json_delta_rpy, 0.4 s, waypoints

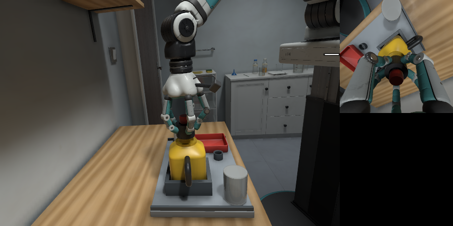R 670 167 207, 0 0 -100, 96 -29 0, 45, tips 0 -30 146, 29 -10 146, 18 25 146, -18 25 146, -29 -10 146. Camera 803 677 415, -17 -94 -30, -97 21 -9

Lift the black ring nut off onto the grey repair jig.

{"arm": {"position": {"x": 0.4, "y": -0.2, "z": 1.1}, "rotation": {"roll": 0.1, "pitch": 0.1, "yaw": 49.7}, "grip": 0.19, "thumb": {"thumb_x": 0.0, "thumb_y": 27.0, "thumb_z": -15.4}, "index": {"index_x": -34.4, "index_y": 11.4, "index_z": -22.3}, "middle": {"middle_x": -22.0, "middle_y": -31.4, "middle_z": -23.5}, "ring": {"ring_x": 23.0, "ring_y": -31.4, "ring_z": -24.7}, "little": {"little_x": 34.0, "little_y": 13.0, "little_z": -23.0}}}
